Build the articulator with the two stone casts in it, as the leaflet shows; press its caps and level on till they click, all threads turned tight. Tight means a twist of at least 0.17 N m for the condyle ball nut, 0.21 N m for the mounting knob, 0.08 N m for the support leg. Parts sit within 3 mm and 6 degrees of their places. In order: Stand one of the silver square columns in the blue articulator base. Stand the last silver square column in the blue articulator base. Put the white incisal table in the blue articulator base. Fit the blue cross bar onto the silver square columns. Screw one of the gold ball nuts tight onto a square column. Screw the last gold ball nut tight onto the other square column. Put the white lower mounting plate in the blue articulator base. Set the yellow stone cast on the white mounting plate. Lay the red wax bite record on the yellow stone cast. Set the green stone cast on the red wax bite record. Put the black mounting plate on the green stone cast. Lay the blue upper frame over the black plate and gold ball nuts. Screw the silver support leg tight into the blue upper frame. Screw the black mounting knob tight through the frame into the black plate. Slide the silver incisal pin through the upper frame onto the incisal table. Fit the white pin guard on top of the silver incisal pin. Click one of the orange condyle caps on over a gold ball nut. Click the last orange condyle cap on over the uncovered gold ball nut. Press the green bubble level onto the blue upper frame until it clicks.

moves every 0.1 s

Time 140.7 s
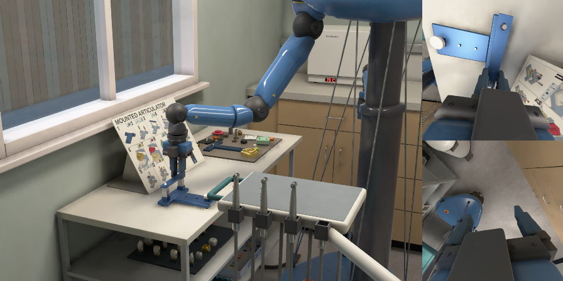C517 R695674913500600500582500557094e681638838 L472674709500600500409500542022e543621744

hold
hold
hold
hold
L501498500
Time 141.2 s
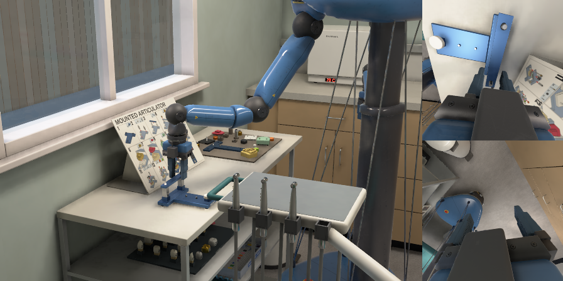C517 R695674913500600500582500557094e681639838 L471675709500600500409500542037e543621744

L501492500
L501484501
L507475509499501502500
L515471518498501504504
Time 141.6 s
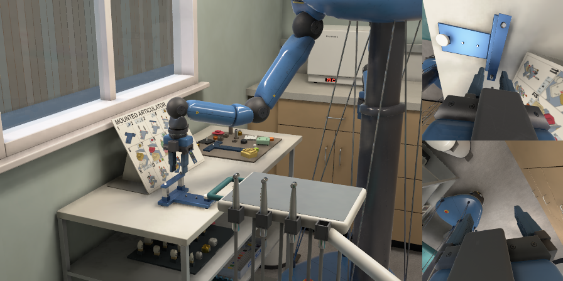C517 R695674913500600500582500557094e681639838 L473668711499600500409499542037e545622745

L524480528498501506500
L530492536498501507500
L531500540498501507500
L529504542499501507500
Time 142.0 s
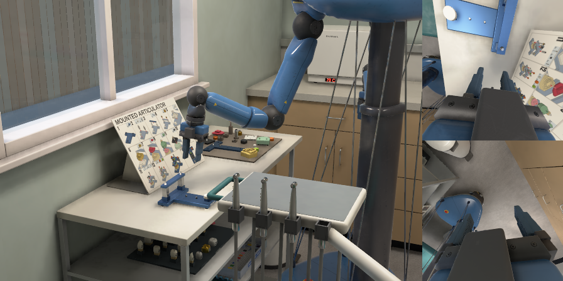C517 R695674913500600500582500557094e681639838 L483662723490599496410492543041e561633756

L525506544500501506500
L522507546500501505500
L519507548501502504500
L517506549502502504500
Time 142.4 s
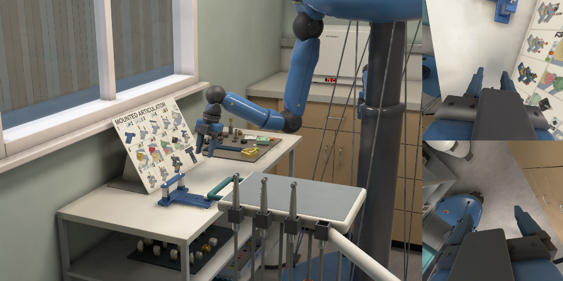C517 R695674913500600500582500557094e681639838 L495665746480598496412484545041e579638765

L514506550502502503500
L511506551503502502500
L508507552504502501500
L506507553504502500500
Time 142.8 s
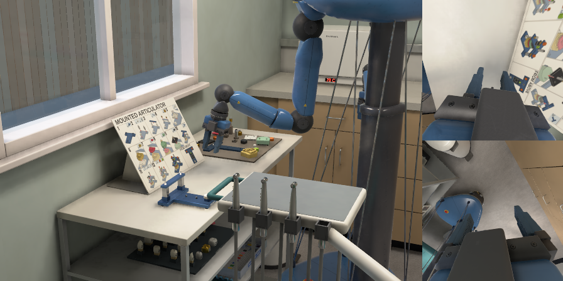C517 R695674913500600500582500557094e681639838 L500668769476597500414479547041e589639768

L505507553504502500500
L503506553504502499500
L501506553503502498500
L499506552503502498500
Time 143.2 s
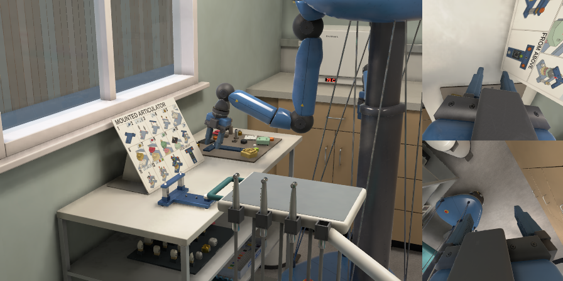C517 R695674913500600500582500557094e681639838 L502670789477597505415478548041e588639769

L496506552503502497500
L493506552502502496500
L489507551500501495500
L485506550500501494500
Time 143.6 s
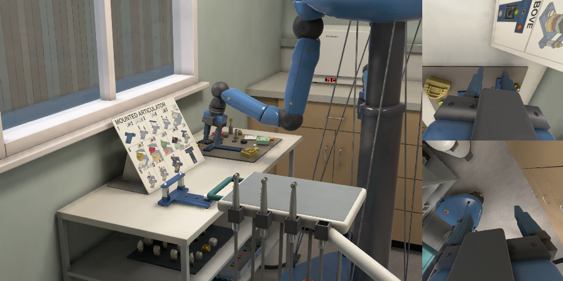C517 R695674913500600500582500557094e681639838 L499674815483598507415482550041e578637775

L481505548499501493500
L478505546497502493500
L477505542497502494500
L479505537497501494500
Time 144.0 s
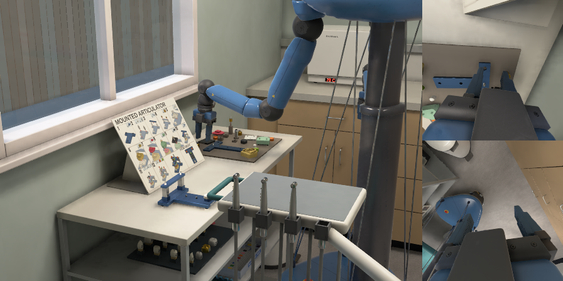C517 R695674913500600500582500557094e681639838 L490677836493600503415493553041e560630790

L483505529498500495500
L487506522499501497500
L492506512499501498500
L496504505500500499500
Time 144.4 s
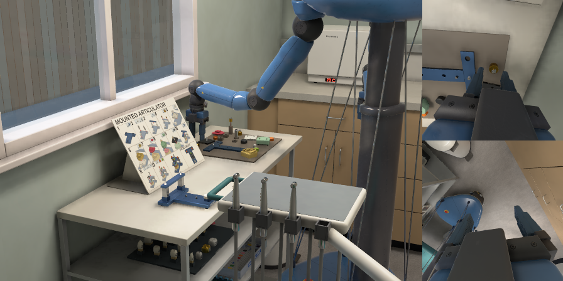C517 R695674913500600500582500557094e681639838 L485680846500600500416500554041e550623799

L498502502
hold
L500500500
hold
L500500500
hold
L500500500
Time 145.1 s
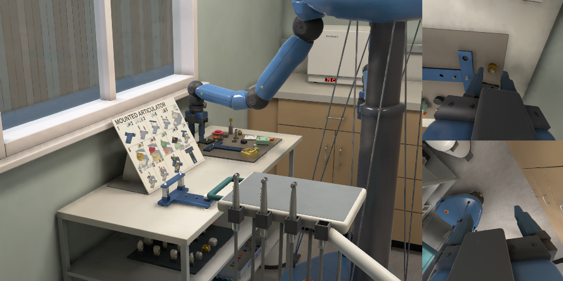C517 R695674913500600500582500557094e681639838 L484681846500600500415500553041e549622799

L500504499500501500500
L500510499500502500500
L500514499
L500515500
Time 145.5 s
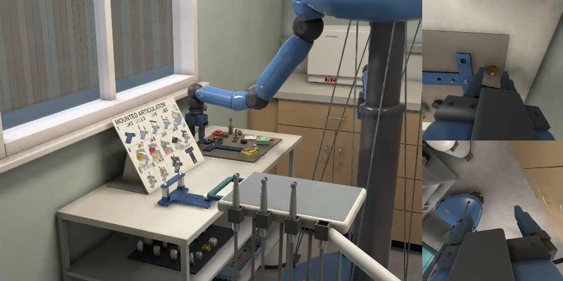C517 R695674913500600500582500557094e681639838 L484684846500600500416500555041e549622799

L500512500
L500507500
L500503500
hold
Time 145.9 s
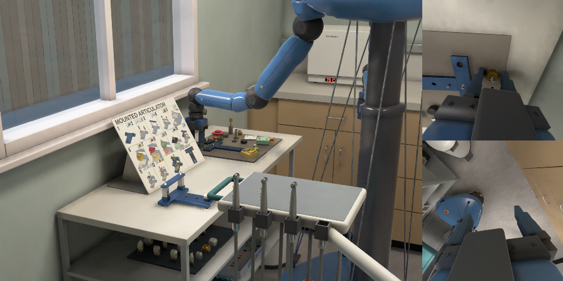C517 R695674913500600500582500557094e681639838 L484688846500600500416500555041e549622799

hold
L500500500500500500460
hold
hold
hold
